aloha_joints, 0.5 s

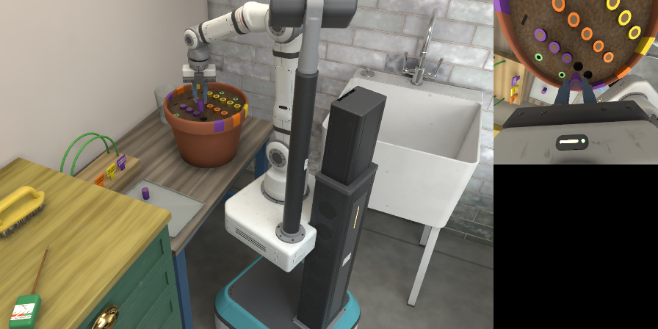R joints -2 0 117 1 63 45, 443 13 301, 0 1 -100, -70 -72 -1, 22. Torso joints 387. Base. Camera -576 920 1046, 52 -60 -61, -75 -67 1
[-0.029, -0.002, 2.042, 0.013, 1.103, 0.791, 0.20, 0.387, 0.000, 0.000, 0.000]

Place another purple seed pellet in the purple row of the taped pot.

[-0.007, 0.028, 2.100, 0.004, 1.009, 0.773, 0.12, 0.387, 0.000, 0.000, 0.000]
